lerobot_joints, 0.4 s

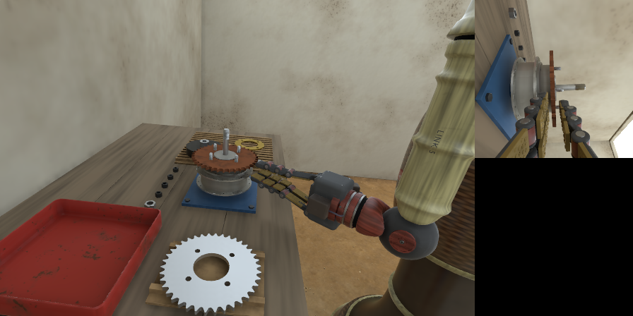R joints -52 33 74 65 -103 89 83, 540 220 96, 91 -41 1, -1 1 100, 15. Torso joints 290. Camera 465 744 356, 23 -89 -40, -96 -28 6
{"j1.pos": -52.4, "j2.pos": 33.3, "j3.pos": 74.4, "j4.pos": 64.8, "j5.pos": -103.1, "j6.pos": 89.0, "j7.pos": 82.9, "grip.pos": 11, "t1.pos": 289.9}

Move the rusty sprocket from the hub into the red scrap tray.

{"j1.pos": -52.2, "j2.pos": 33.1, "j3.pos": 74.5, "j4.pos": 65.0, "j5.pos": -103.3, "j6.pos": 88.9, "j7.pos": 83.0, "grip.pos": 11, "t1.pos": 289.9}
